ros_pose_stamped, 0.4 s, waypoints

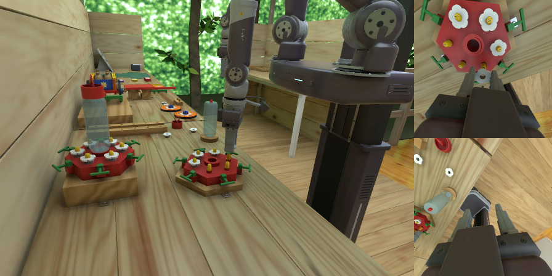R 233 -420 265, 0 0 -100, -57 -82 0, 56. L 339 51 102, 1 0 -100, -44 -90 0, 36. Base. Camera 564 735 405, -20 -91 -37, -98 20 4
right_pose: {position: {x: 0.2331, y: -0.4195, z: 0.2653}, orientation: {x: -0.954, y: 0.300, z: 0.002, w: 0.002}}
right_gripper: {position: 0.0557}
left_pose: {position: {x: 0.3388, y: 0.0513, z: 0.1023}, orientation: {x: 0.974, y: -0.227, z: 0.003, w: 0.001}}
left_gripper: {position: 0.0357}
base: {forward: 0.0000, left: 0.0000, turn_left: 0.000}

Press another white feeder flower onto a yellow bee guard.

right_pose: {position: {x: 0.2323, y: -0.4198, z: 0.2650}, orientation: {x: -0.954, y: 0.300, z: 0.002, w: -0.002}}
left_pose: {position: {x: 0.3406, y: 0.0542, z: 0.0995}, orientation: {x: 0.974, y: -0.227, z: 0.005, w: -0.001}}
left_gripper: {position: 0.0003}
base: {forward: 0.0001, left: 0.0000, turn_left: 0.000}
